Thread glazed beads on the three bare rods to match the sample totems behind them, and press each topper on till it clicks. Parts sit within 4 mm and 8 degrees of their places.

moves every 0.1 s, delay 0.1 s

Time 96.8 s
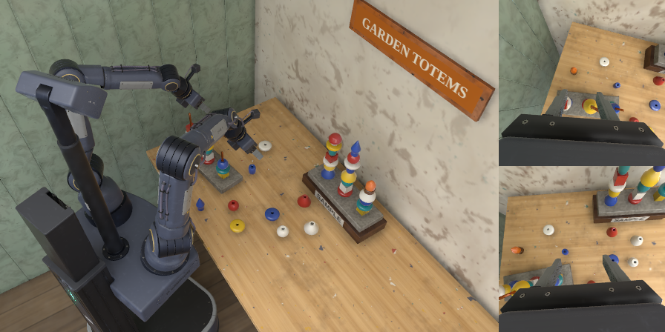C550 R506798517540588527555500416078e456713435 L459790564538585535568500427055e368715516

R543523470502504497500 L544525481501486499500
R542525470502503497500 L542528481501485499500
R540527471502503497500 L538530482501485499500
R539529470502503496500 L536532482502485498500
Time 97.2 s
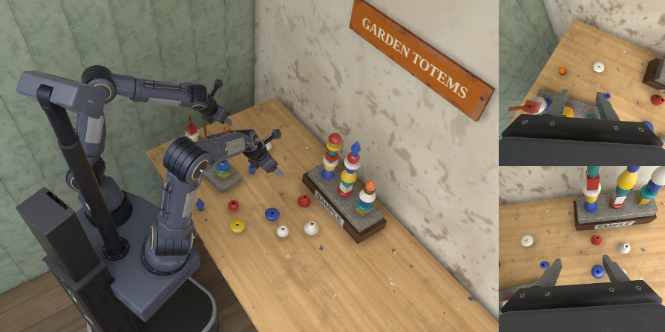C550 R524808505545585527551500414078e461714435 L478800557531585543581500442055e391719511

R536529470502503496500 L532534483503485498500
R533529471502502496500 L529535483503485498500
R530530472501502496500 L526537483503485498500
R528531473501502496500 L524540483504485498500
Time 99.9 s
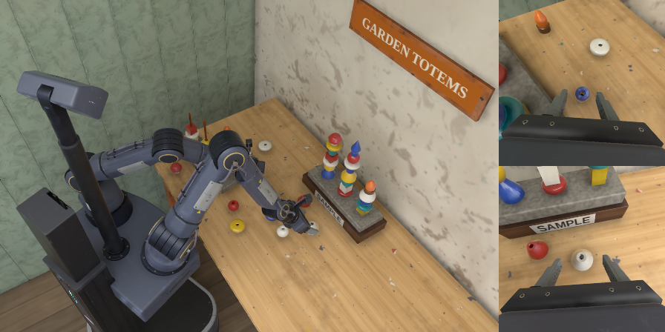C550 R554845474557578527543500410078e485729455 L502850542507578563599500489055e437757487

L500514507500500500460
L499511505500500500460
L499505502500500500460
L499502500
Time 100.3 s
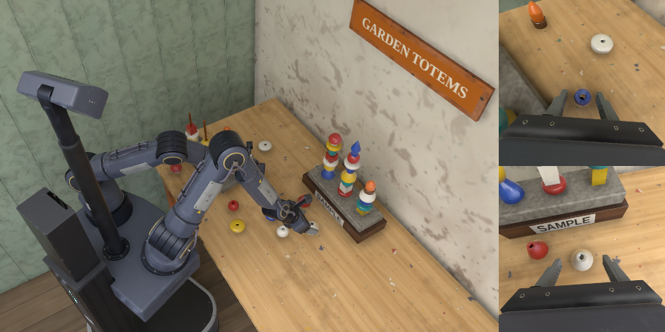C550 R554845474557578527543500410078e485729455 L503855544507578563599500489049e439762488

L499500500500500500460
L499499500500500500470
hold
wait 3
L499493499
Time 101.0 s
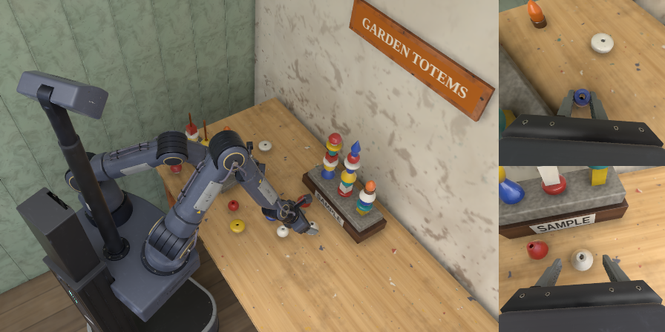C550 R554845474557578527543500410078e485729455 L503855545507578563599500489028e439762488

L498485499
L496471499500501499500
L492459499
L488452500
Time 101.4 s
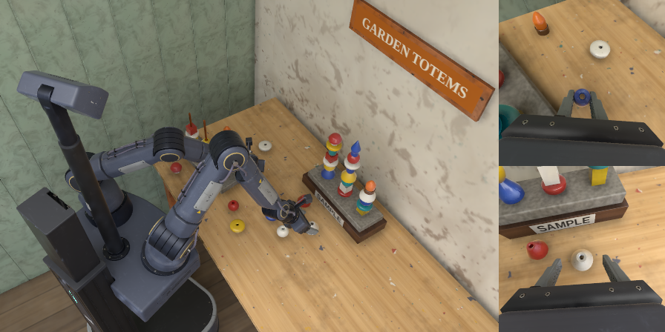C550 R554845474557578527543500410078e485729455 L502847544508578563599499488028e437758488

L484448501
L481448502
L478449504500499501500
L476449505
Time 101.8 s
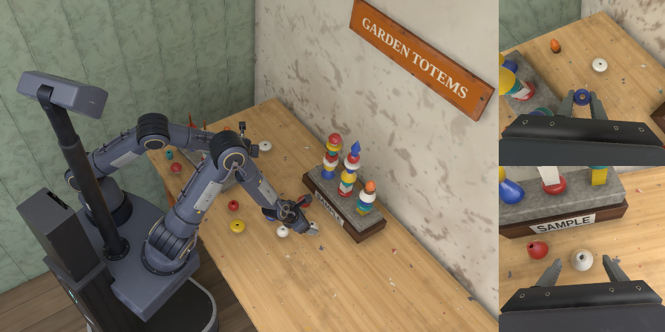C550 R554845474557578527543500410078e485729455 L496827545508578562599499488028e428743488

L473450506e468468508
L471452507500500500500
L470455508499501500500
L468457508
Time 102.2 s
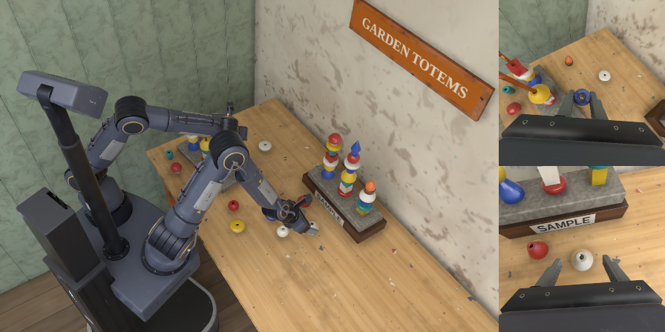C550 R554845474557578527543500410078e485729456 L485807547508578562599500488028e414729490

L466456509500502500500
L464459509
L462463510501502500500
L463472510501502500500
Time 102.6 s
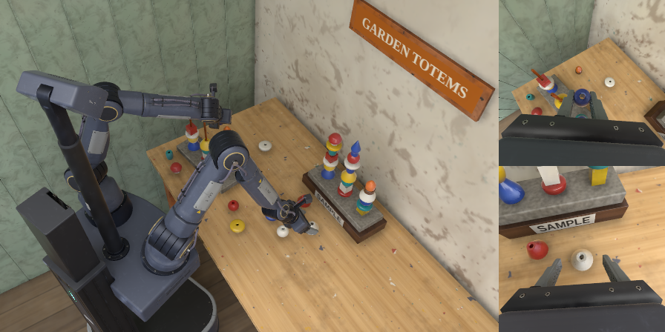C550 R554845474557578527543500410078e485729456 L471789551509578562599499486028e397719493

L468482507
L476491505500501500500
L484497502
L491500500
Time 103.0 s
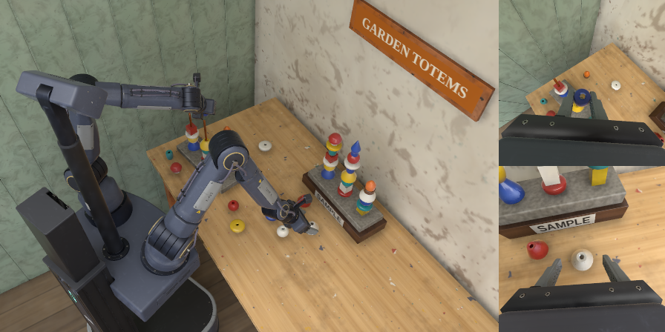C550 R554845474557578527543500410078e485729456 L460783554511578562599499483028e382714496

hold
hold
hold
R501505501 L499505500
R503511502 L499512500
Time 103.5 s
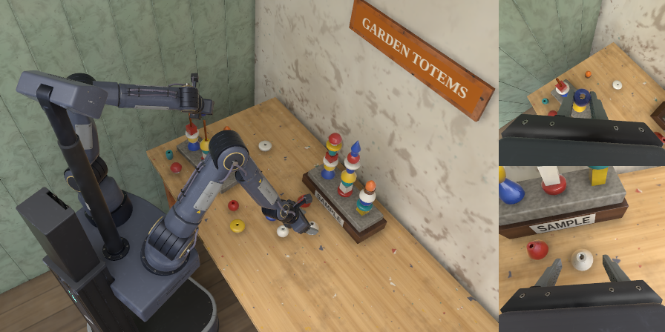C550 R554845474557578527543500410078e485729456 L458783554511578562599499483028e380714496

R505515503 L499517501
R505516503 L498518500
R505515504 L498516500
R504514502500500500460 L498515499
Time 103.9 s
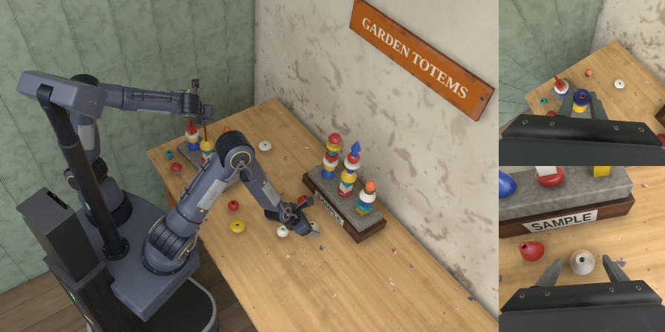C550 R556852475557578527543500410078e489734460 L458790554511578562599500483028e382714496

R503509502500500500460 L499519499
R502505501500500500460 L498526499
R500502500 L499530500
L498532500
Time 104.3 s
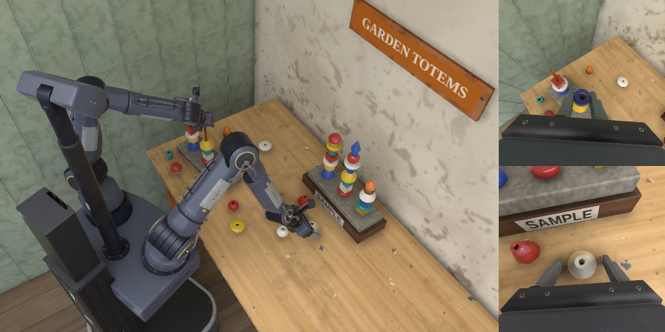C550 R558856476557578527543500410076e492738463 L458800554511578562599499483028e386715495

R499499500500500500460 L498532500
R499498500500500500460 L498532499
R499498500500500500490 L498526500
R499499500500500499490 L498519500500500500523
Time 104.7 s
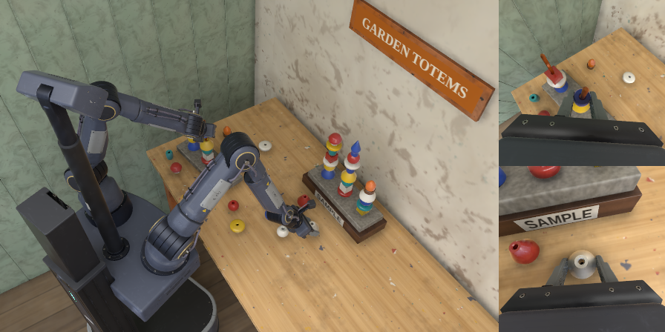C550 R558856476557578527543500410053e493739463 L458813554511578562599500483028e395718493

R499499500500500499490 L498510500
L498506500
hold
hold
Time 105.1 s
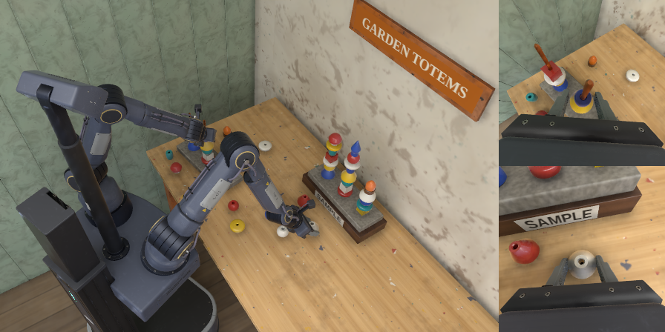C550 R558856476557578527543500410053e492739464 L458818554511578562599500483051e399720492

hold
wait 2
R496493503 L499493498500501500500
R493487506 L499484495500502500500
R486478513500498500500 L497471492500504500500
